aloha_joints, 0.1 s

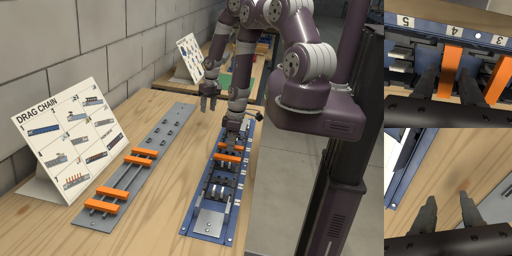R joints 24 42 45 78 -1 14 21, 399 -343 79, 0 -1 -100, 71 71 0, 42. L joints -54 45 43 92 6 1 48, 245 -67 57, 0 0 -100, 0 100 0, 42. Torso joints 862. Base. Camera 164 1043 656, 19 -88 -44, -97 -25 7
[-0.944, 0.779, 0.742, 1.599, 0.099, 0.015, 0.844, 0.45, 0.423, 0.729, 0.792, 1.362, -0.015, 0.251, 0.374, 0.45, 0.862, 0.000, 0.000, 0.000]

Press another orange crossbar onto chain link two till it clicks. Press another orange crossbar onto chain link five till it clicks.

[-0.946, 0.767, 0.731, 1.619, 0.094, 0.018, 0.851, 0.45, 0.423, 0.730, 0.793, 1.361, -0.015, 0.250, 0.374, 0.45, 0.862, 0.000, 0.000, 0.000]
